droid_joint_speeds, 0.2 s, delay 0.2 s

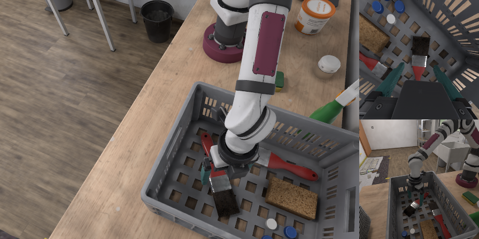R joints 31 50 77 -13 57 -37, 440 -255 70, 7 -1 -100, -17 -99 0, 80. Camera 532 -412 602, -45 20 -87, 38 93 2

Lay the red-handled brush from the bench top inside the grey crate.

[0.01, -0.51, 0.17, -0.14, 0.42, -0.13, 0.00]
